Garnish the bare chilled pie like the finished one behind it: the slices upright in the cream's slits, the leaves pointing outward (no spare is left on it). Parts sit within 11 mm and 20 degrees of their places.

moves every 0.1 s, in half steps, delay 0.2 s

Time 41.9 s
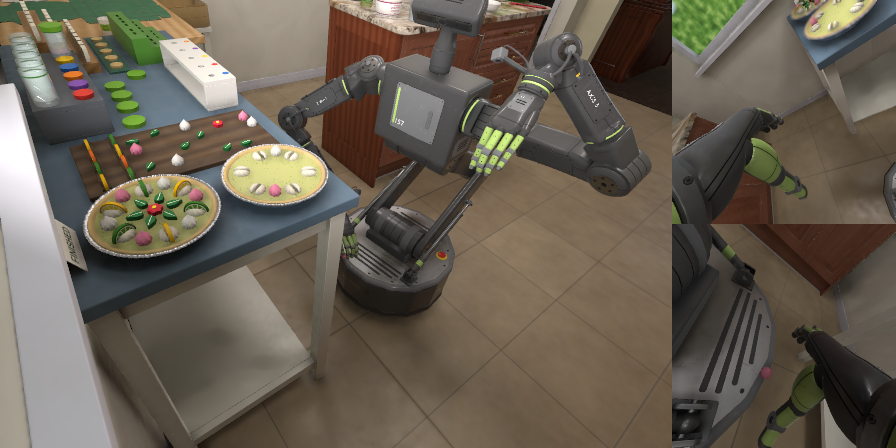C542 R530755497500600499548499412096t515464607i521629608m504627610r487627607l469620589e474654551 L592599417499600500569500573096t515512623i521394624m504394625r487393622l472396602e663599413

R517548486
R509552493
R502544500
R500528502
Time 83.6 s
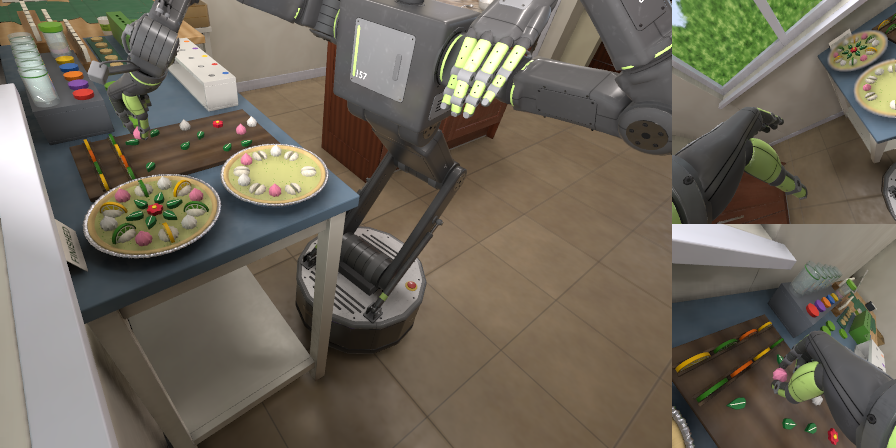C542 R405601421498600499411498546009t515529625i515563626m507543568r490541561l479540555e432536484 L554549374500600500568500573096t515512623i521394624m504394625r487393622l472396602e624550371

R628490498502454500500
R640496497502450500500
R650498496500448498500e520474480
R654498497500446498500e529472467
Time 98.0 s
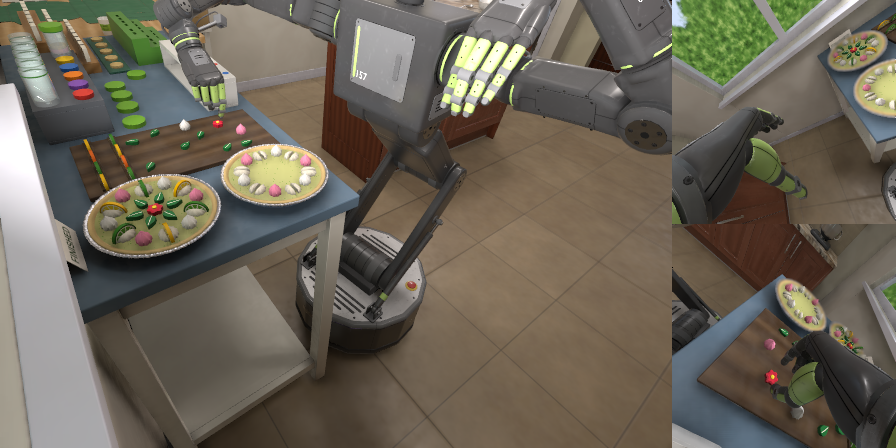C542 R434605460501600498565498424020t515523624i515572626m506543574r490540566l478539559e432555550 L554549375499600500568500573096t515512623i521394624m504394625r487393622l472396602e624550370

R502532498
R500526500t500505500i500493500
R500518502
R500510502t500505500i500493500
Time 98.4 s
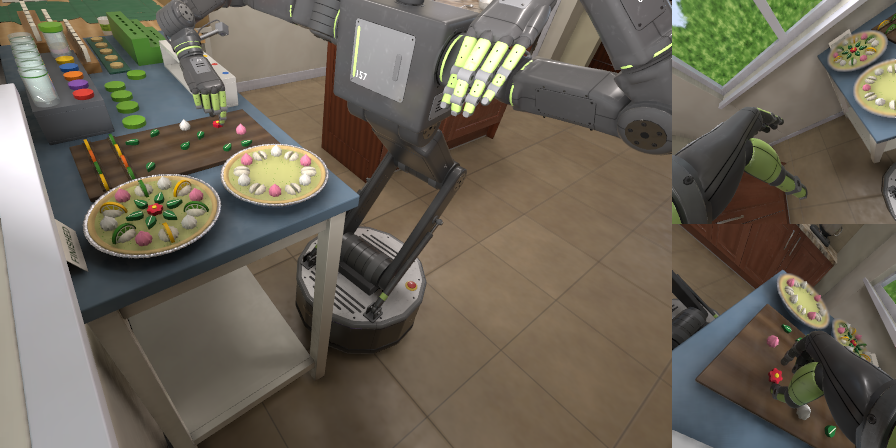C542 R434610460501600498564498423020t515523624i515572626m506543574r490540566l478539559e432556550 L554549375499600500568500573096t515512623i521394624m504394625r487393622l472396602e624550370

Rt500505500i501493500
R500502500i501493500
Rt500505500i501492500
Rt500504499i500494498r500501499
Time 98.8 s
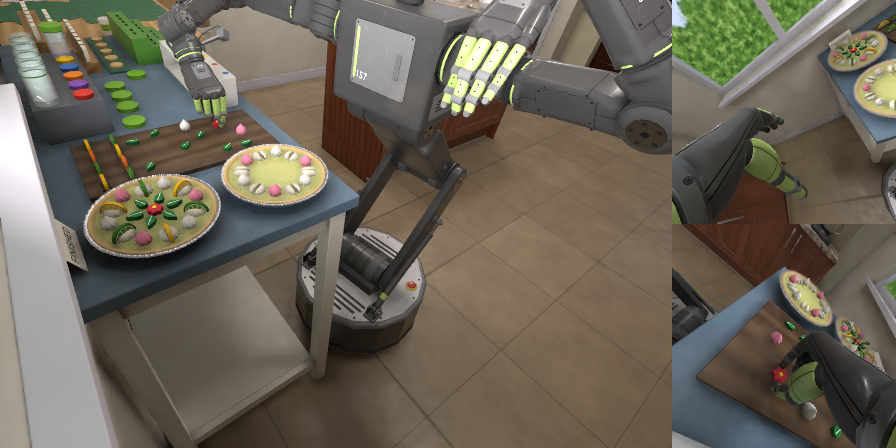C542 R434613460501600498564498423013t515526625i515565626m506543574r490540566l478539559e432556550 L554549375499600500568500573096t515512623i521394624m504394625r487393622l472396602e624550370

R500502500t500505498i500494497m500500498r500500498l501501498
R500496500m500500497r500500497
R500486500r500500497l501500497
R500468500m500500497r500500497l500500498
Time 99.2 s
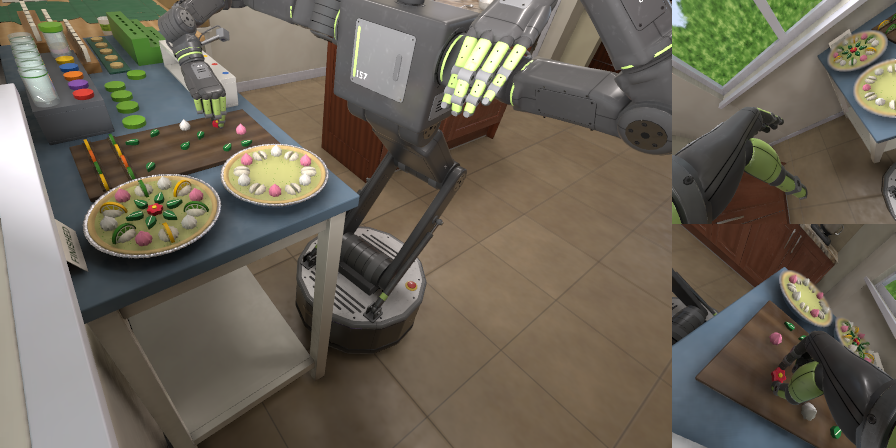C542 R434613460501600498564498423011t515527625i515562626m506543574r490540565l479539559e432556550 L554549375499600500568500573096t515512623i521394624m504394625r487393622l472396602e624550370

R502456500
R507460493
R514468483i501496499m500500498r500501499l500501499e495482488
R527460465500502500500e490476475
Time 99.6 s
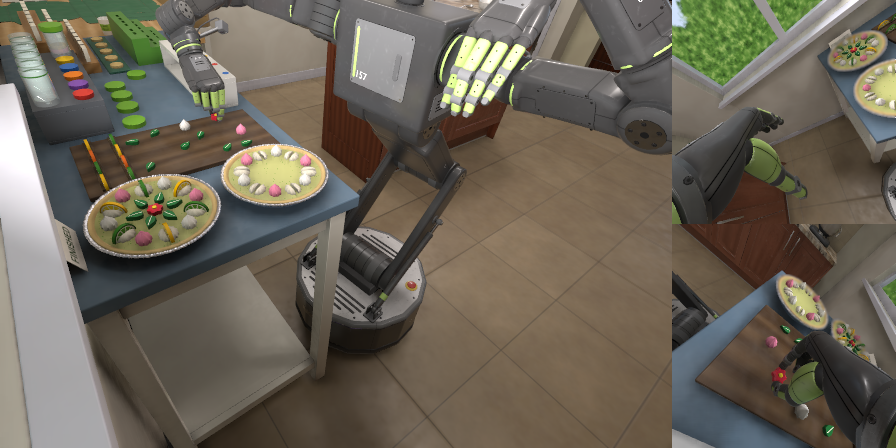C542 R434607460501600498564498423011t515527624i515561625m506544570r490540562l479540556e432556550 L554549375500600500568500573096t515512623i521394624m504394625r487393622l472396602e624550370

R543452450e486466463
R563466428500502502500
R580486408500504502500
R590498395500504500500
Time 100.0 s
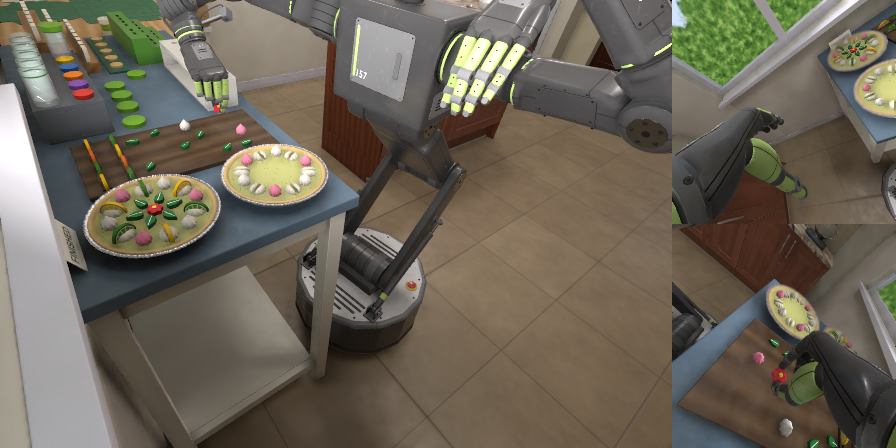C542 R440598452501600498563498423011t515527624i516562625m506544568r490541561l479540555e430550545 L553549375500600500568500573096t515512623i521394624m504394625r487393622l472396602e624550371

R594500391500504500500e488450375
R592500393500504500500e502448369
R587500399498504500500e514456374
R574508415498504500500e520470390
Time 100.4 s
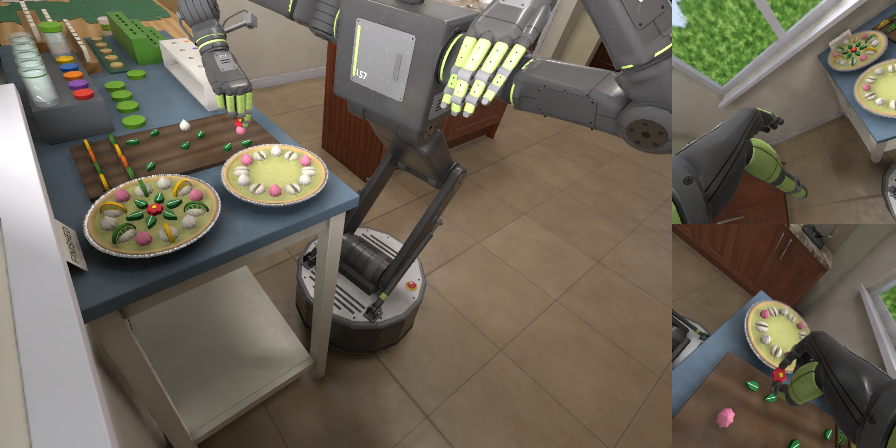C542 R459597430500600499562499421011t515527624i516562625m506544568r490541561l479541555e426541521 L554549375500600500568500573096t515512623i521394624m504394625r487393622l472396602e624549371

R560516432e521482408
R540520454
R522516474498502500500
R507508489
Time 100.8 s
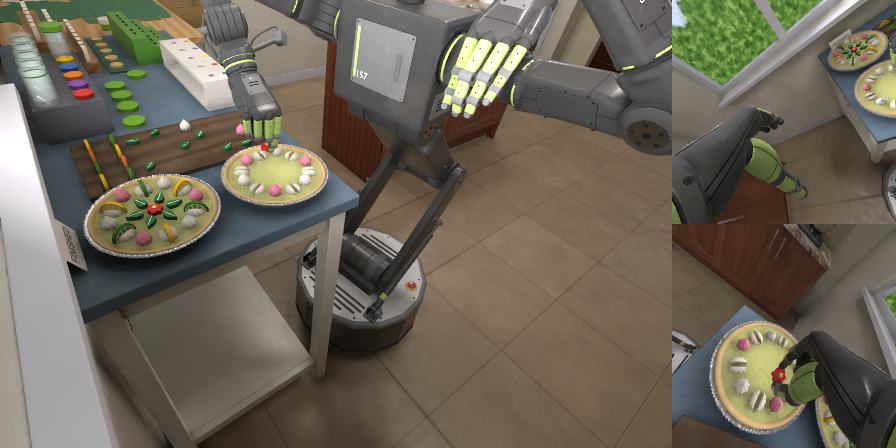C542 R475599410500600500560500420011t515527624i516562625m506544568r490541561l479541555e429533496 L554549374499600500568500573096t515512623i521394624m504394625r487393622l472396602e624550371

hold
R500498502t502505499
hold
R500498502498500500500
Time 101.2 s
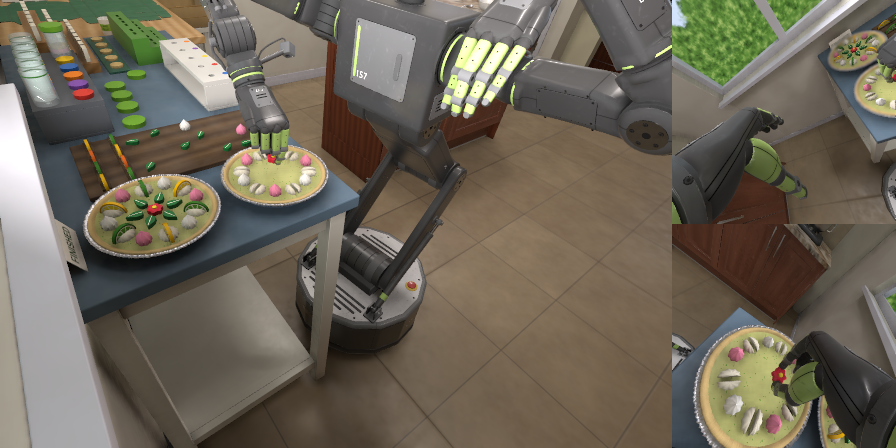C542 R478601406500600499560499420011t515527624i516562625m506544568r490541561l479541555e430533491 L554549375500600500568500573096t515512623i521394624m504394625r487393622l472396602e624550371

hold
R502504504500504498500
R506514501500508498500
R506522501498508500500
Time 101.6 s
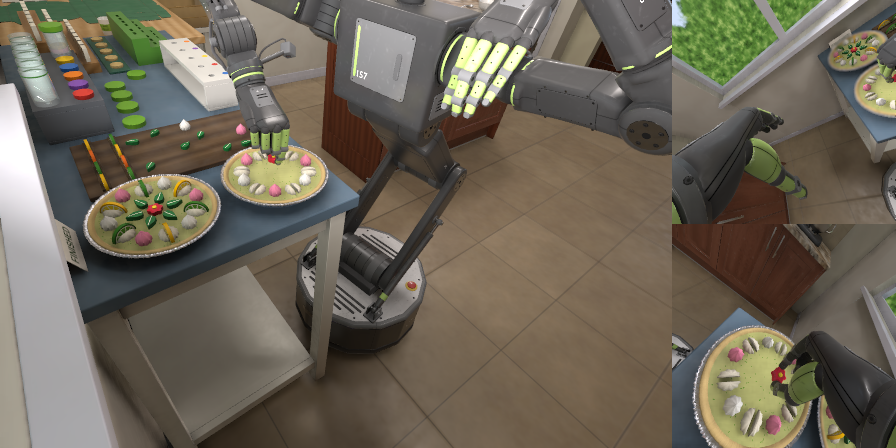C542 R478601406500600498560499420011t516527624i516562625m506544568r490541561l479541555e430533491 L554549374499600500568500573096t515512623i521394624m504394625r487393622l472396602e624550371

R502524502
R500520504t500503500i500498500
R500514504t499500500i500499500
Rt500498500i500502500
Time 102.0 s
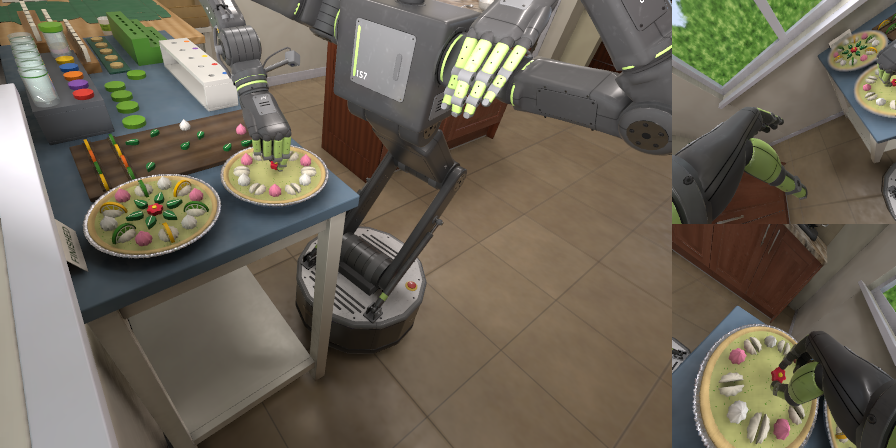C542 R480606406500600498556498417011t516527624i516562625m506544568r490541561l479541555e431533490 L554549374499600500568500573096t515512623i521394624m504394625r487393622l472396602e624550371

R498500502t500496500i500504500
Rt501496500i500505500
R500498502t500497500i500506500m500500501r500500501l500500501
Rt499500500m500500502r500500502l500499502
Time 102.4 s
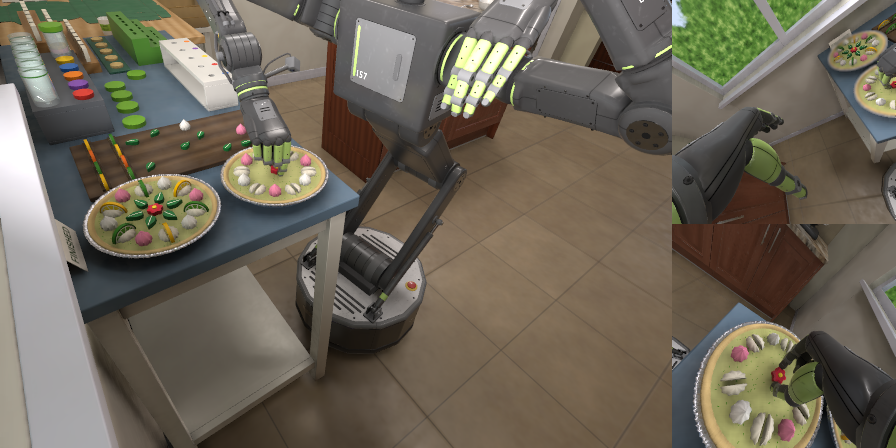C542 R479608406500600498556498417014t516525624i516564626m506544568r490541561l479541555e431534489 L554549374499600500568500573096t515512623i521394624m504394625r487393622l472396602e624550371

Ri499502500l500498503
R498492504m500500502r500500502
R498484504m500500502r500500502l500500502
R500472502m500500502l501500502e503488506
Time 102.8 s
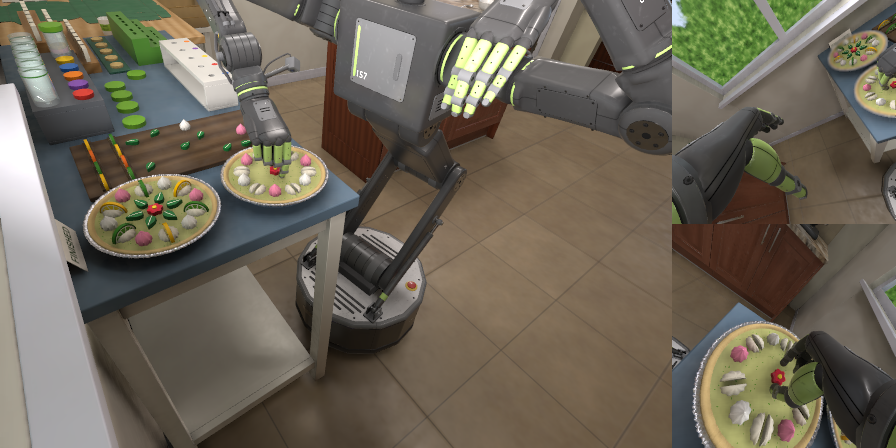C542 R480608406500600498556498417019t515523624i516569626m506544570r490541563l478540557e431534489 L554549374499600500568500573096t515512623i521394624m504394625r487393622l472396602e624550371

R500462502m500500502r500500502e505484508
R493458511500498500500t500504499i500495499m500500502e500488520
R482460526t500505499i500493499m500500499r500500499l500501498e491496537
R461470556500496498500t500503499i500496499m500500502r499500500l500501500e480510568
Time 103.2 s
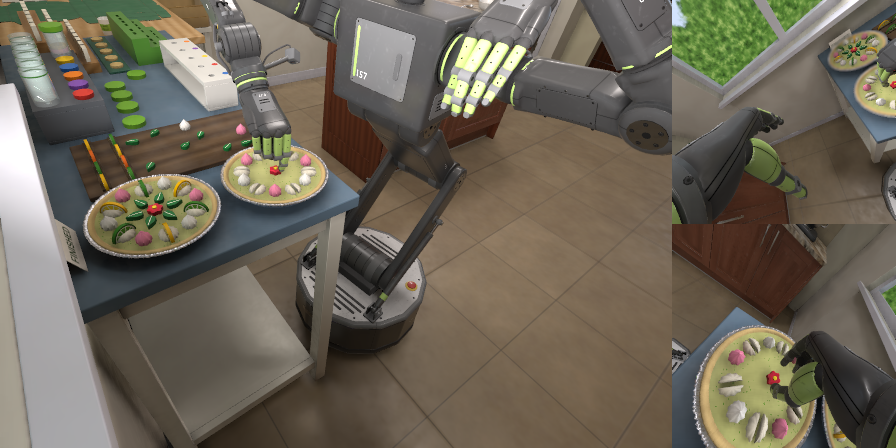C542 R480603406500600498556498417018t515523624i515570626m506543572r490541565l479539559e431532491 L554549374499600500568500573096t515512623i521394624m504394625r487393622l472396602e624550371

R436486590500494498500t500503500i500497499m500500499r500500498l500500498e470530609
R422508610500492500500t500499501i500503501m500500502r500500501l500500501e474548627
R420528610500490500500i500503501e484558626
R435538593502492500500e496552601
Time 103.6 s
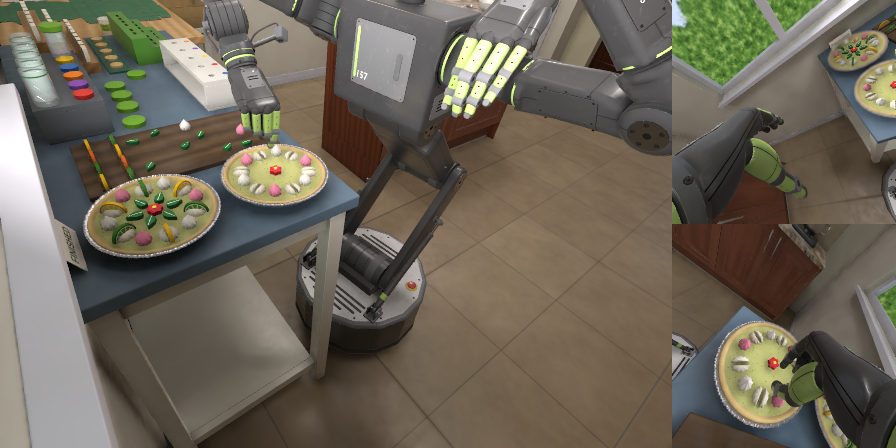C542 R471597418501600497558497419012t515527624i515564625m507543573r490540565l479540559e427534507 L554549374499600500568500573096t515512623i521394624m504394625r487393622l472396602e624549371

R456536566502494500500
R473526537
R489510513
hold
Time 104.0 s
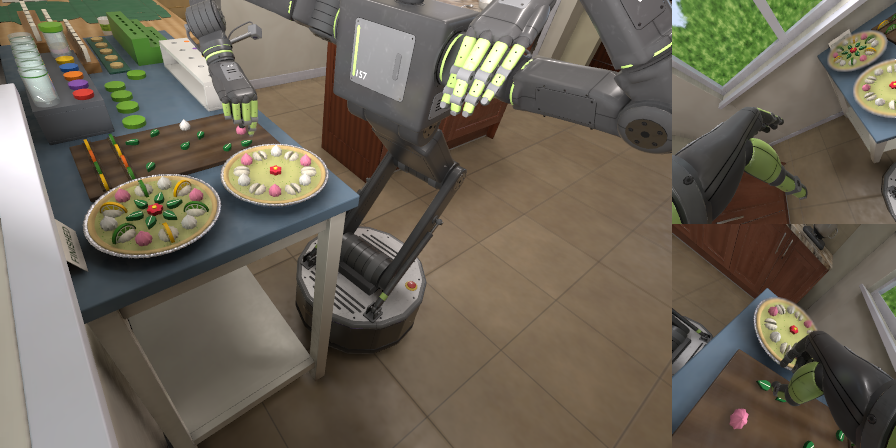C542 R457604438501600497562497422014t515526625i515567626m507543574r490541566l479539559e426545529 L553549375500600500568500573096t515512623i521394624m504394625r487393622l472396602e624550371

hold
hold
R500516502500498500500
R500532504
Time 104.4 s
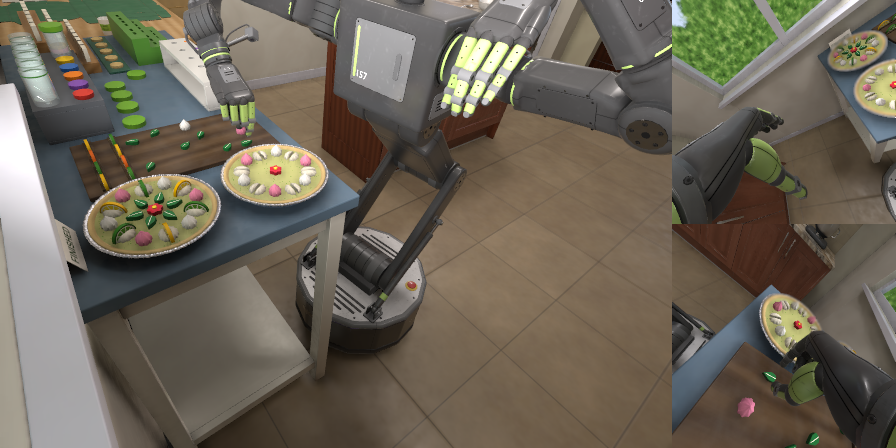C542 R456605439501600498563498422014t515526625i515568626m507543574r490541566l479539559e426546531 L554549375499600500568500573096t515512623i521394624m504394625r487393622l472396602e624550371

R500532502
R502526502t500506500i500494500
R502518502
R500508502t500506500i500493500
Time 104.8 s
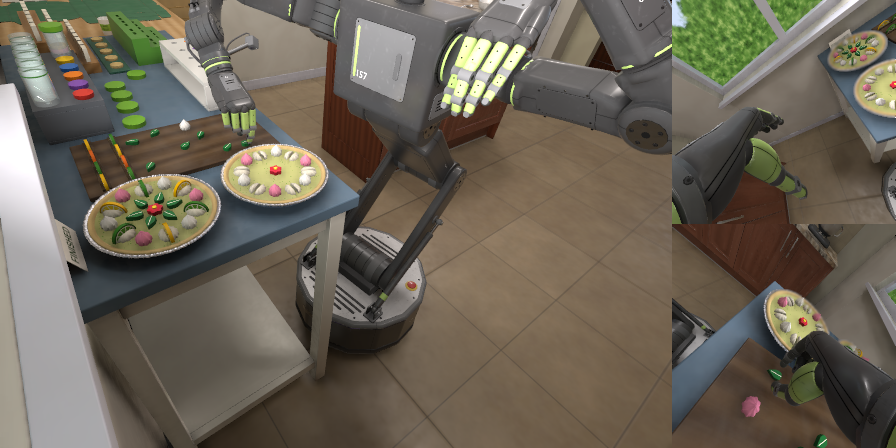C542 R456610439501600498563498423014t515526625i515568626m507543574r490541566l479539559e426548531 L554549375499600500568500573096t515512623i521394624m504394625r487393622l472396602e624550371

R500502500t500505500i501493500
Rt500506500i501493500
Rt500506499i501493499
Rt500505498i501496498m500500499
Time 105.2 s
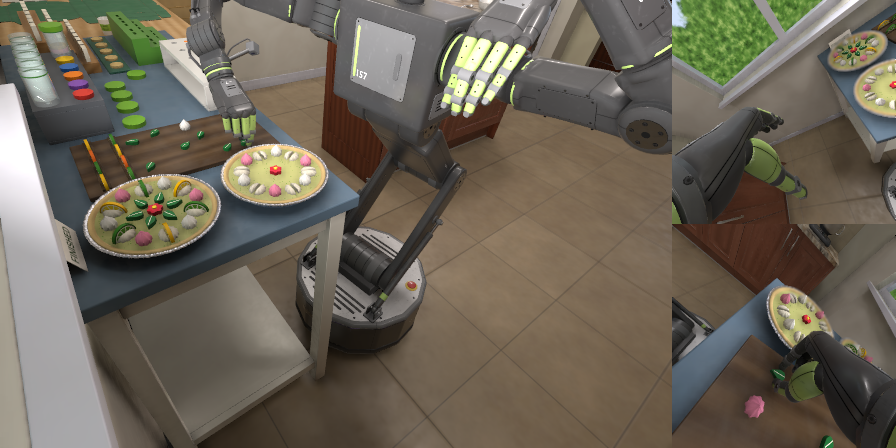C542 R456613440500600498563498423006t515531625i515560626m507543574r490541566l479539559e425549530 L554549375499600500568500573096t515512623i521394624m504394625r487393622l472396602e624550371

R500502500m500500498r500500498l500500498
R500496500
R500484500i500497499m500500498r500500498
R500468502
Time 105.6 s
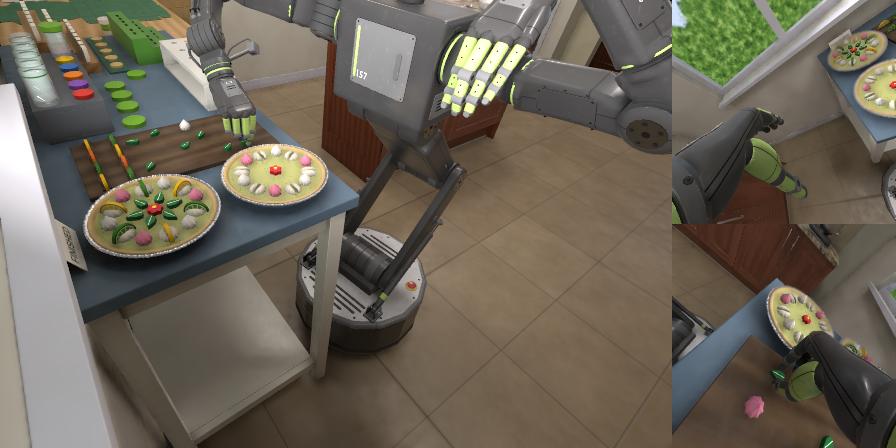C542 R456613439500600498563498423005t515531625i516558626m507543573r490541565l479539559e425549530 L554549375499600500568500573096t515512623i521394624m504394625r487393622l472396602e624550371

R502456500e504480504
R513454489
R532456473
R559458446500504500500
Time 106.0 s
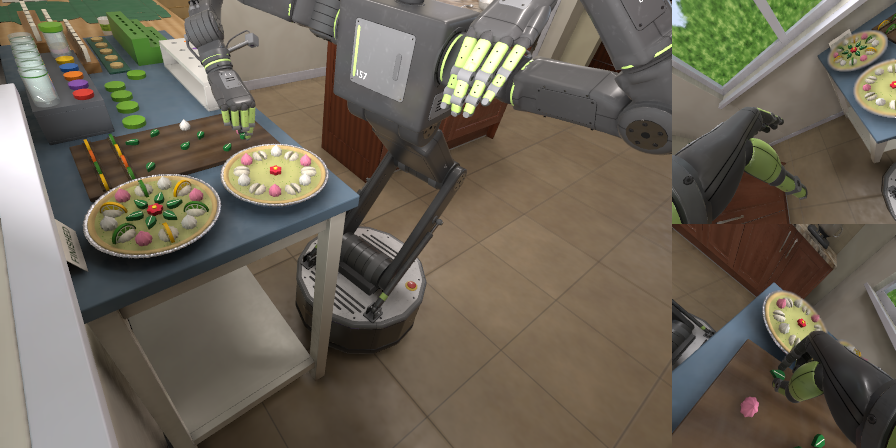C542 R456607439501600498563498423005t515532624i516559626m507543571r490540563l478539557e426547531 L554549375500600500568500573096t515512623i521394624m504394625r487393622l472396602e624550371

R583460422500506500500e506438399
R598478408500506502500
R598498410
R578516432500504498500
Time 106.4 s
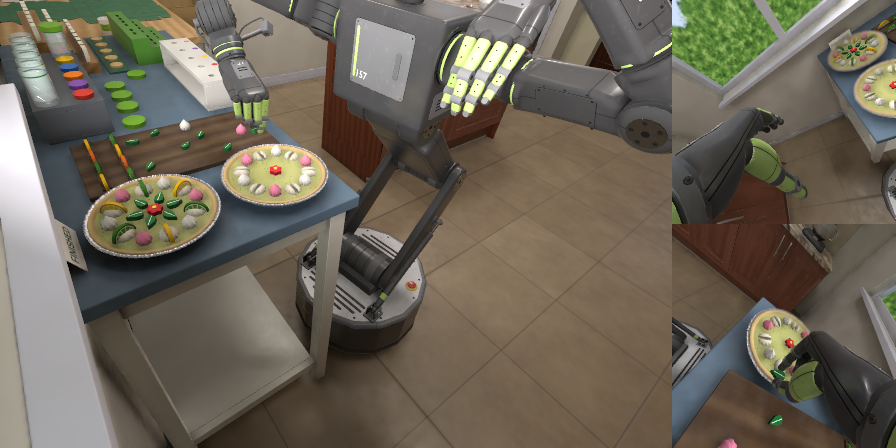C542 R468598428501600498562498421005t515532624i516559626m507543571r490540563l478539557e426538517 L553549375500600500568500573096t515512623i521394624m504394625r487393622l472396602e624550371

R548524459498504498500e524482431
R521516484
R504504498
hold
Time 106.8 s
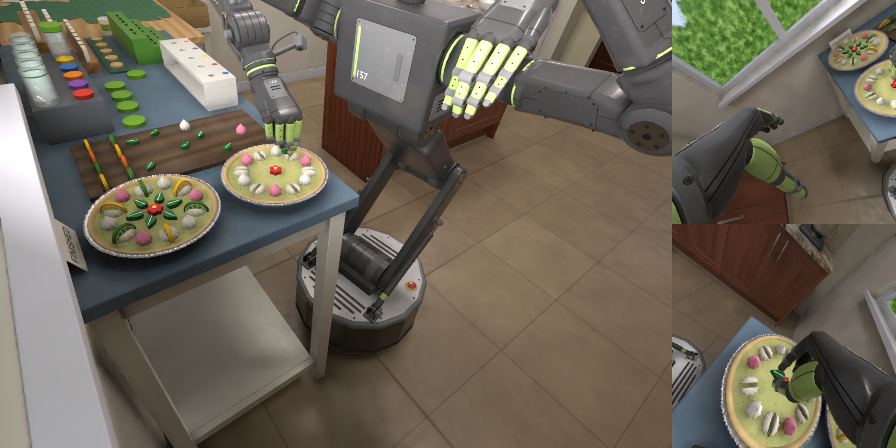C542 R485601412500600499560499420005t515532624i516559626m507543571r490540563l478539557e431530494 L554549374499600500568500573096t515512623i521394624m504394625r487393622l472396602e624550371

hold
hold
hold
R498498504
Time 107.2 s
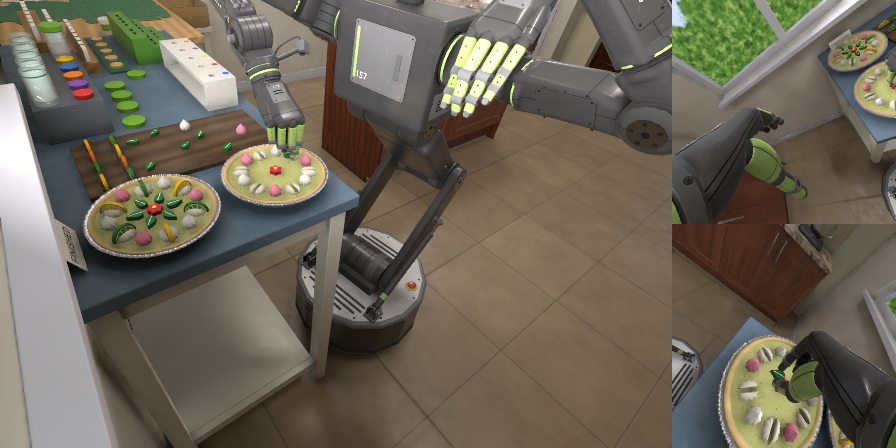C542 R485601412501600498559498420005t515532624i516559626m507543571r490540563l478539557e432529493 L554549375499600500568500573096t515512623i521394624m504394625r487393622l472396602e624550370

hold
hold
hold
hold
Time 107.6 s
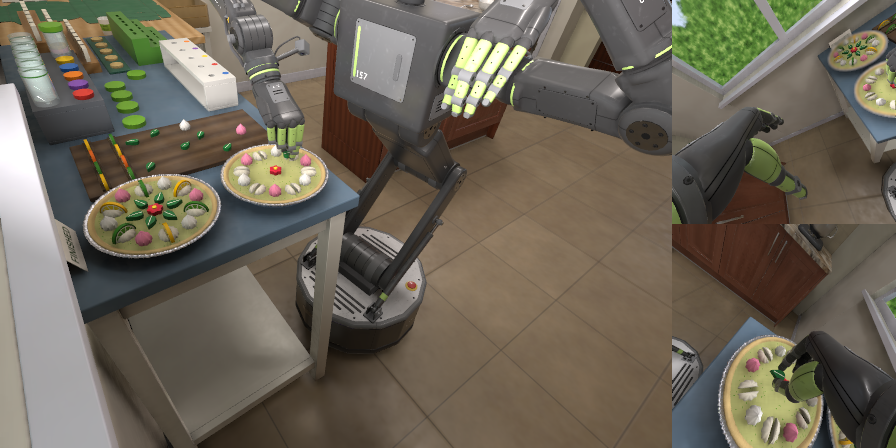C542 R485601412501600498559498420005t515532624i516559626m507543571r490540563l478539557e431529493 L554549375499600500568500573096t515512623i521394624m504394625r487393622l472396602e624550371

R500510502500504500500
R502522502500506500500
R502526502
R500524504t501503499i500497499m500500499r500500499l500500499
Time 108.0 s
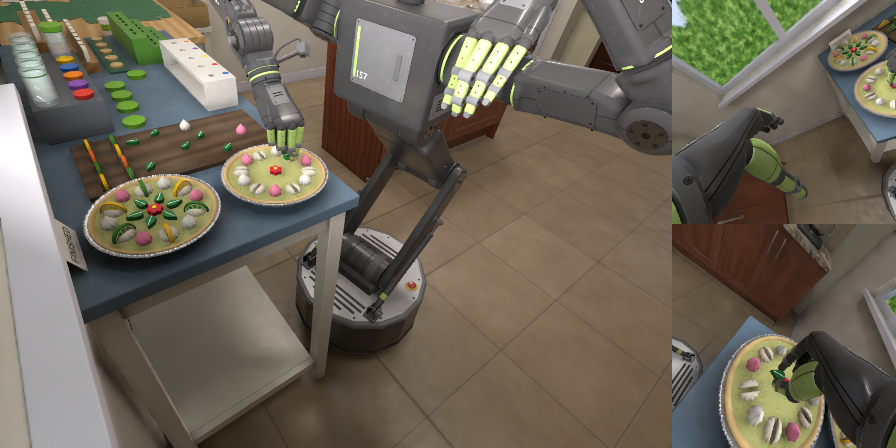C542 R485603412501600498558498418005t515532624i516559626m507543571r490540563l478539557e432529492 L554549375499600500568500573096t515512623i521394624m504394625r487393622l472396602e624550371

R500516504t500501500i500499500
R498510502t500499500i500501500m500500501r500500501l500500501
Rt500497500i500503500m500500501r500500501l500500501
Rt500496500i500505500
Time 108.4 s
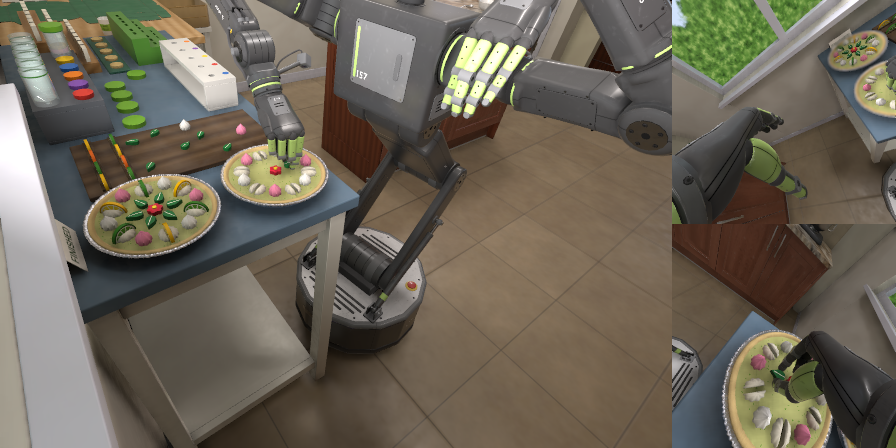C542 R486608412501600498557498418005t515531624i516560626m507543571r490540563l478539557e432530490 L554549374499600500568500573096t515512623i521394624m504394625r487393622l472396602e624550370

hold
Rt500499500i499504500m500500501r500500501
R500496504l501500501
R500488504t500501500m500500502r500500502
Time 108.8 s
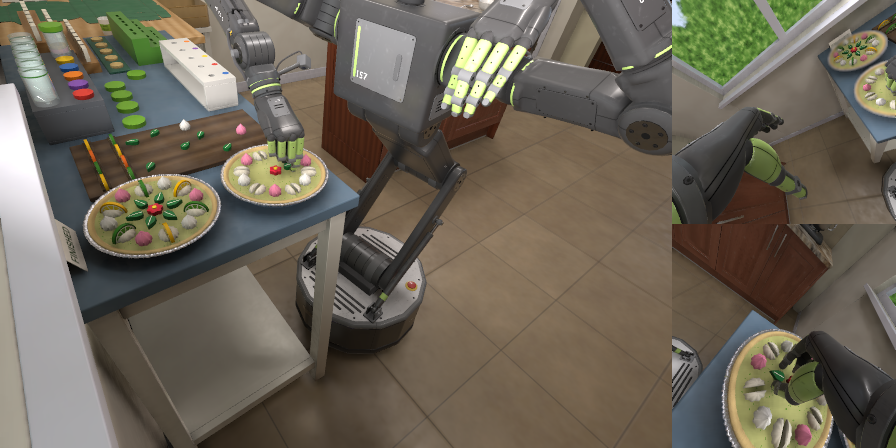C542 R486608412501600498557498418011t515528624i516564626m507543572r490540564l478539558e432531490 L554549374499600500568500573096t515512623i521394624m504394625r487393622l472396602e624550371

R500478502
R500468502l500500501e503484510
R498460502t500498500i500502500
R490466505
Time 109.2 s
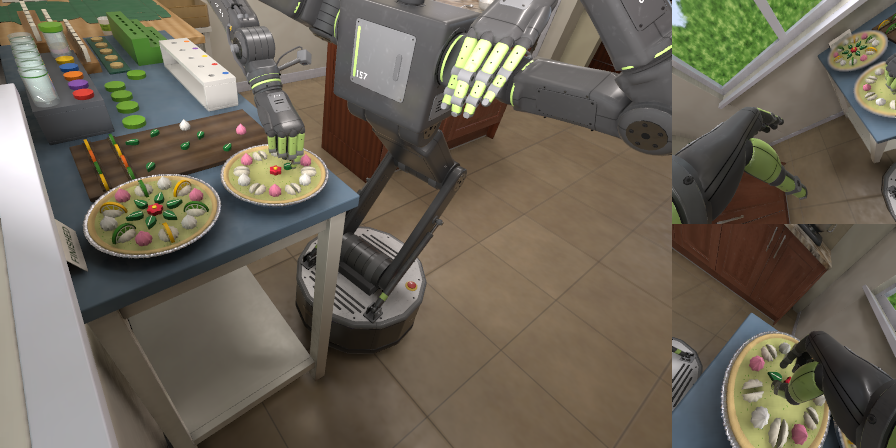C542 R486606412501600498557498418011t515528624i515565626m507543574r490540565l479539559e432530491 L554549375499600500568500573096t515512623i521394624m504394625r487393622l472396602e624550370

R479476508500502500500
R459480510
R437482514500502500500
R412490520500504500500
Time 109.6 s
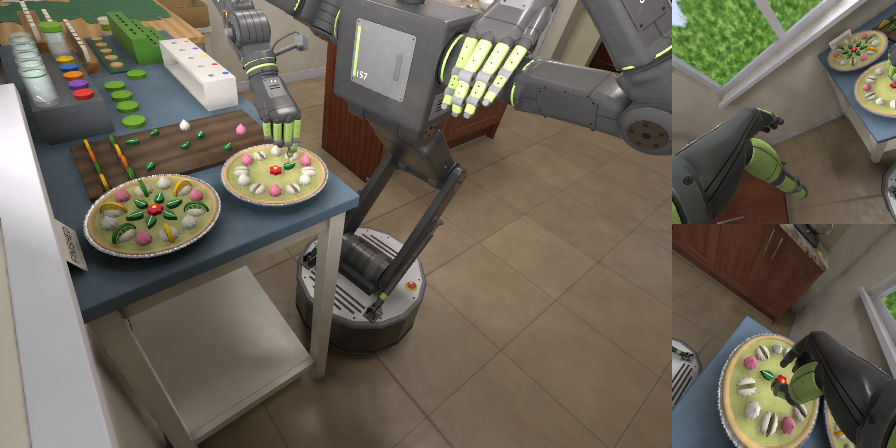C542 R484599412501600498557498418014t515527624i515567626m507544574r490540566l479539559e431528495 L554549374499600500568500573096t515512623i521394624m504394625r487393622l472396602e624550371

R392496524500504500500e478538564
R376498528500504500500e482538564
R364500531500504500500e486540560
R356500532500506500500e491538549
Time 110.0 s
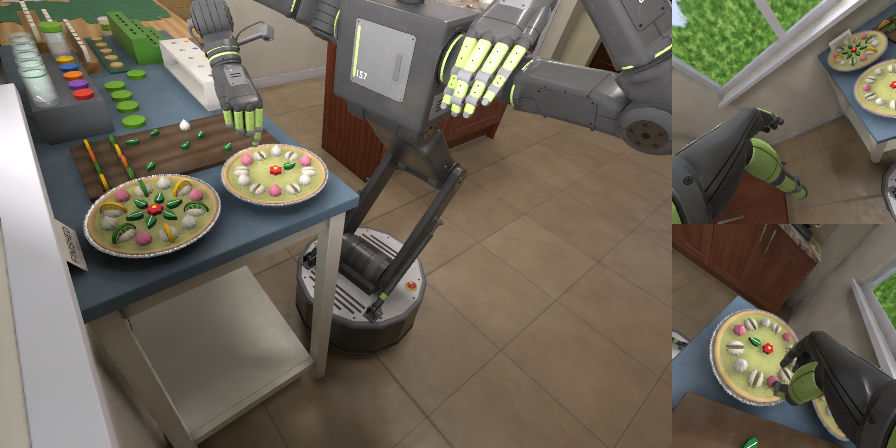C542 R461597417500600497554498416014t515526624i515567626m507544574r490540566l479539559e427536507 L554549375499600500568500573096t515512623i521394624m504394625r487393622l472396602e624550371

R352500532502506500500e493534535
R354498532500504500500e496524518 L500498502
R360500529500504500500
R374508526500506502500
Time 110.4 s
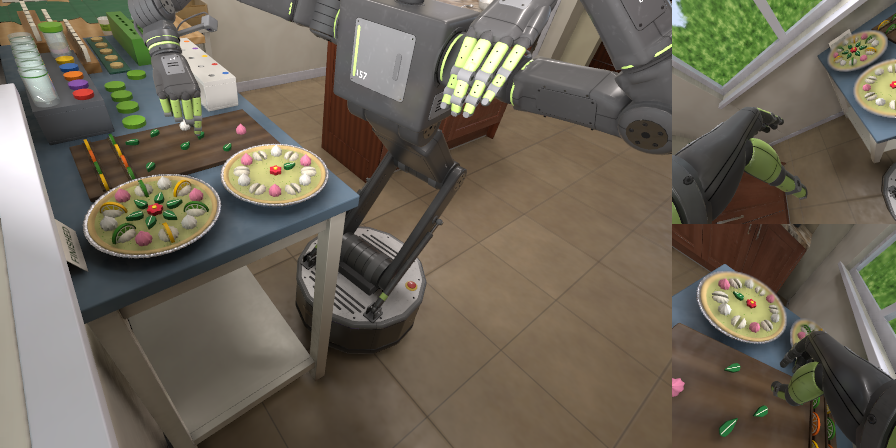C542 R429597424501600498550498414014t515526624i515567626m507544574r490540566l479539559e425544518 L554549375499600500568500573096t515512623i521394624m504394625r487393622l472396602e624550371

R390516523
R409526519500504502500
R431532515e498512476
R455526510500502502500e498506480
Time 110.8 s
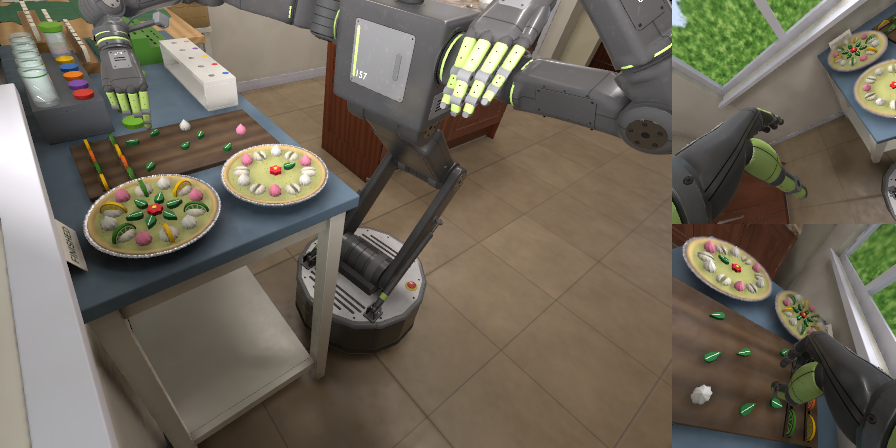C542 R403600430501600498547498412014t515526624i515567626m507544574r490540566l479539559e424549518 L553549375500600500568500573096t515512623i521394624m504394625r487393622l472396602e624550371

R474516506e499510490
R488506505
hold
hold
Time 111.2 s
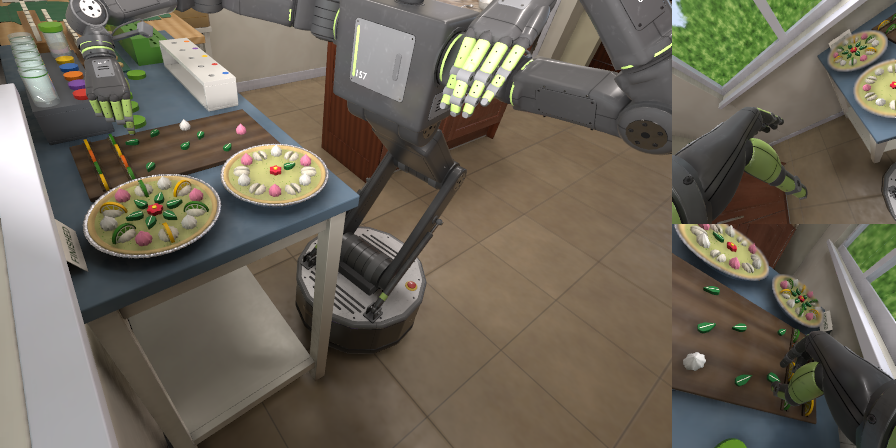C542 R394605432500600498546498411014t515526624i515567626m507544574r490540566l479539559e423552514 L553549375500600500568500573096t515512623i521394624m504394625r487393622l472396602e624550371

hold
hold
R502498500
hold
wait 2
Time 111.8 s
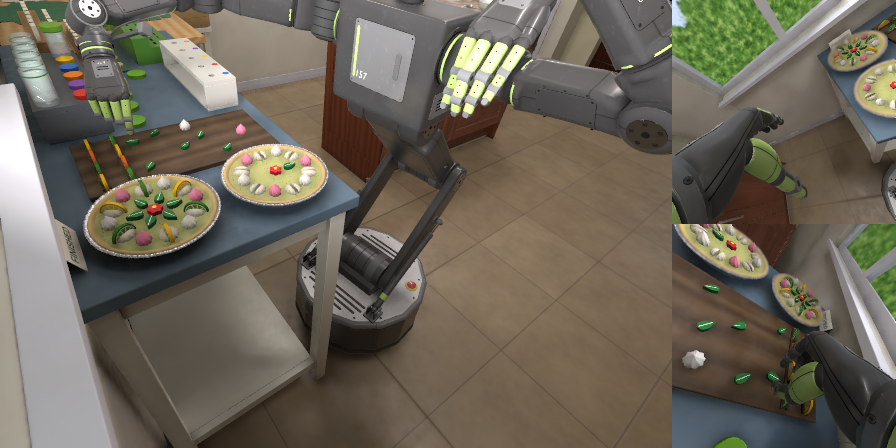C542 R393605432500600498546498411014t515526624i515567626m507544574r490540566l479539559e423552513 L553549375500600500568500573096t515512623i521394624m504394625r487393622l472396602e624550371

R504514500500496500500
R506530497500492500500
R504532498
R502524500t500506500i500494500
R500516502500500500500
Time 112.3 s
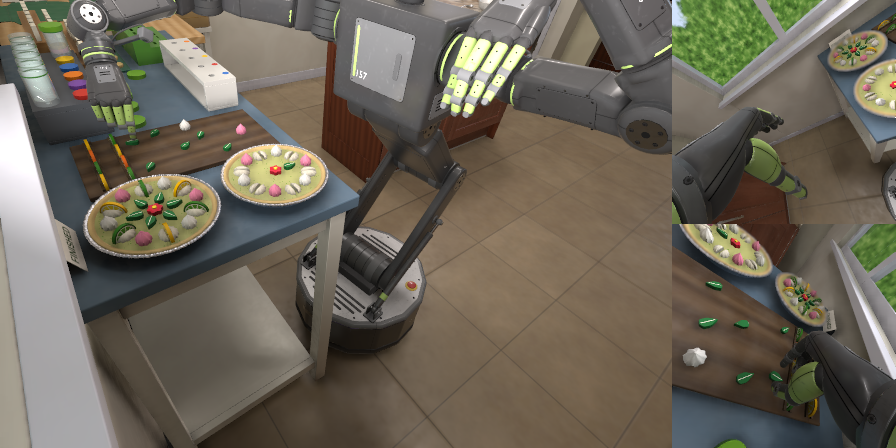C542 R394608432500600498548498412014t515526624i515567626m507544574r490540566l479539559e423554512 L553549375500600500568500573096t515512623i521394624m504394625r487393622l472396602e624550371

R500508502i501493500
Rt500505500i501493500
R502502500t500505500i501493500
Rt500503500i500497500
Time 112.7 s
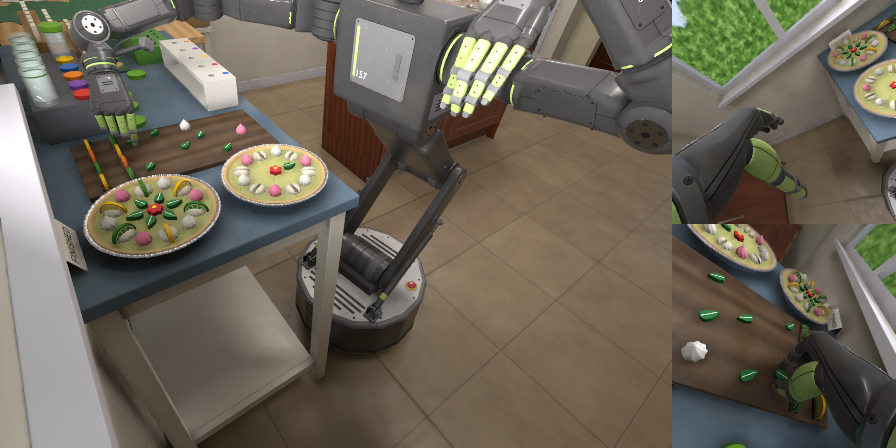C542 R394613431500600498549498413007t515531625i515562626m507544574r490540566l479539559e423556512 L553549375500600500568500573096t515512623i521394624m504394625r487393622l472396602e624550371

Rt500504498i500496498m500500499r500500499l500500499
Rt500504498m500500498r500500498
R502496502m500500497l500500498
R502486502r500500498
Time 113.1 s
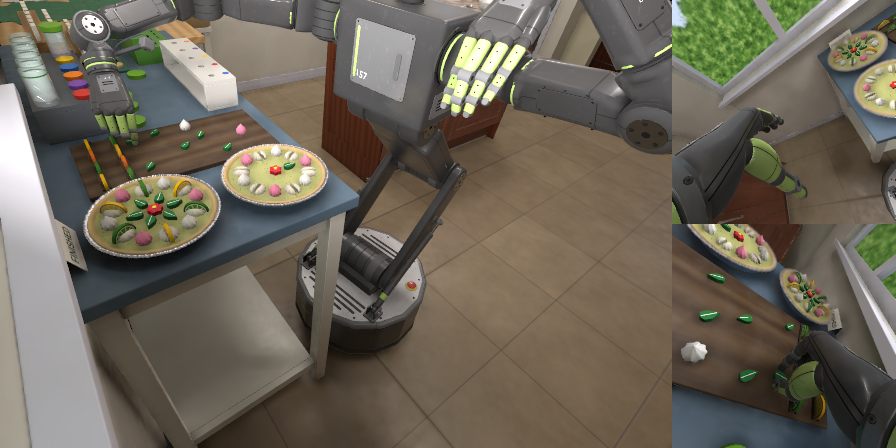C542 R394613431500600498549498413005t515531625i516558626m507544574r490540566l479539559e423556511 L554549375499600500568500573096t515512623i521394624m504394625r487393622l472396602e624550371

R500468502
R502456502
R510460499e502476502
R522468494
